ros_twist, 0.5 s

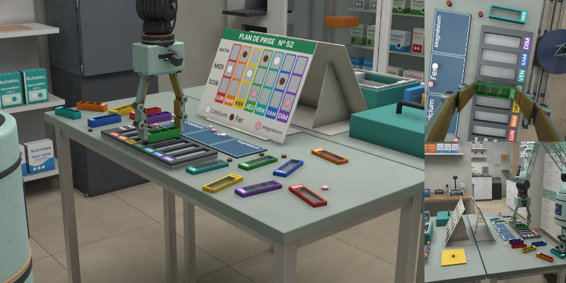R 671 310 55, 0 0 -100, -100 0 0, 105. Base. Camera -242 -1112 546, 58 76 -30, 79 -61 -1

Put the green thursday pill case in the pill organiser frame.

twist: {linear: {x: -0.001, y: 0.001, z: -0.022}, angular: {x: 0.00, y: 0.00, z: 0.00}}
gripper: {position: 0.096}
cmd_vel: {linear: {x: 0.000, y: 0.000}, angular: {z: 0.000}}
